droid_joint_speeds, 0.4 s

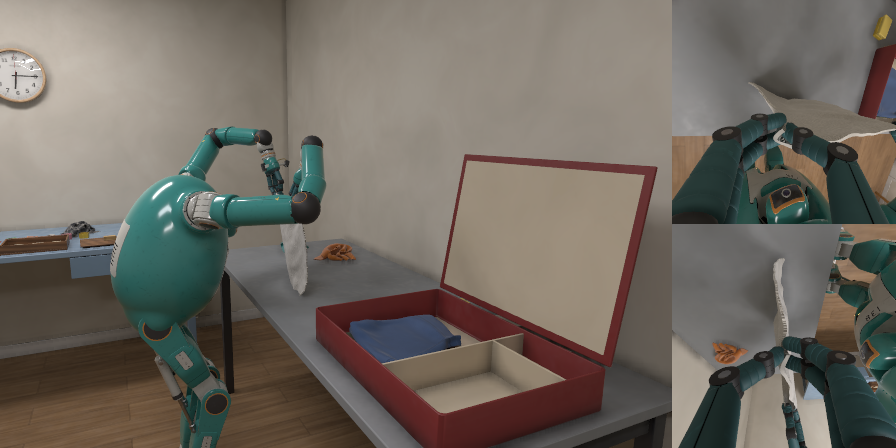R joints 88 72 -26 114 119 -97 -107, 397 -153 351, 0 46 -89, -100 1 0, 0, tips 0 -6 143, 12 7 145, -12 7 144. L joints 153 76 -102 119 128 -66 163, 399 92 360, 16 -32 -93, 8 -94 34, 0, tips 0 5 142, 12 -6 144, -12 -7 145. Torso joints 437. Base. Camera -251 -1803 608, 42 89 -18, 90 -43 0

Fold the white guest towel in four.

[0.07, -0.14, -0.12, -0.26, -0.15, -0.10, -0.15, 1.00, 0.000, 0.000, 0.000, 0.000, 0.000, 0.000, 0.000, 0.000, 0.000, -0.08, -0.13, -0.10, -0.26, 0.05, 0.02, -0.05, 1.00, 0.000, 0.000, 0.000, 0.000, 0.000, 0.000, 0.000, 0.000, 0.000, -0.001, 0.000, 0.000, 0.000]
